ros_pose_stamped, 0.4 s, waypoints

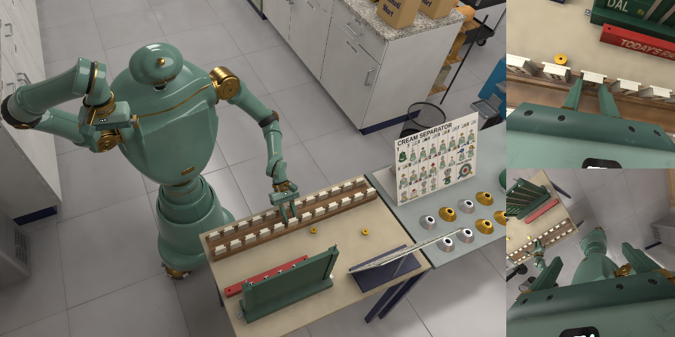R 338 -221 633, 5 -1 -100, -43 -90 -2, 110. L 513 260 53, 70 -12 -70, -17 -98 0, 31. Base. Camera 1067 -273 1364, -51 33 -79, 54 84 0
right_pose: {position: {x: 0.3380, y: -0.2211, z: 0.6325}, orientation: {x: -0.975, y: 0.218, z: -0.026, w: 0.002}}
right_gripper: {position: 0.1100}
left_pose: {position: {x: 0.5130, y: 0.2601, z: 0.0529}, orientation: {x: 0.919, y: -0.081, z: 0.385, w: 0.032}}
left_gripper: {position: 0.0306}
base: {forward: 0.0000, left: 0.0000, turn_left: 0.000}

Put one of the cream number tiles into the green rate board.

right_pose: {position: {x: 0.3380, y: -0.2212, z: 0.6325}, orientation: {x: -0.975, y: 0.218, z: -0.026, w: 0.002}}
left_pose: {position: {x: 0.5194, y: 0.2537, z: 0.0841}, orientation: {x: 0.919, y: -0.080, z: 0.385, w: 0.032}}
left_gripper: {position: 0.0198}
base: {forward: 0.0000, left: -0.0002, turn_left: 0.000}
